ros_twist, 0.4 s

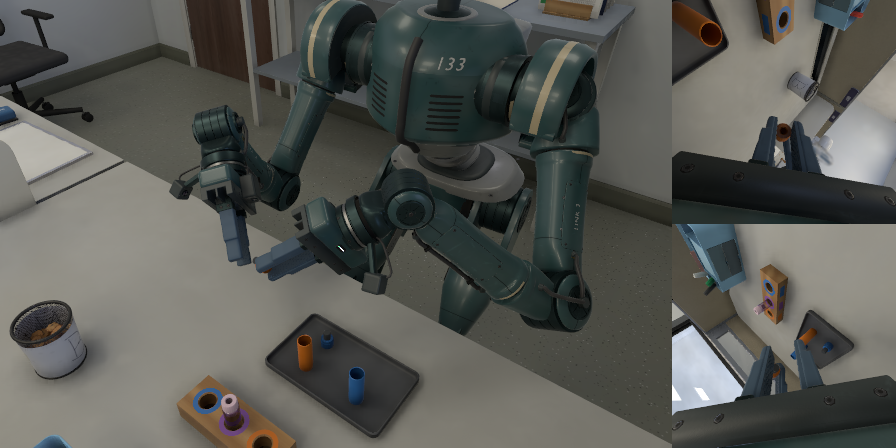R 508 -55 890, 51 65 -57, -57 -25 -78, 26. L 513 13 906, 55 -66 -51, 52 -21 83, 18. Base. Camera 866 394 1377, -63 -48 -61, -60 80 0

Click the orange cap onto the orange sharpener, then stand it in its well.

right_twist: {linear: {x: -0.019, y: 0.079, z: -0.029}, angular: {x: -0.71, y: -0.80, z: 0.78}}
right_gripper: {position: 0.026}
left_twist: {linear: {x: -0.014, y: 0.101, z: 0.075}, angular: {x: 0.70, y: -0.85, z: -0.86}}
left_gripper: {position: 0.000}
cmd_vel: {linear: {x: 0.000, y: 0.000}, angular: {z: 0.000}}
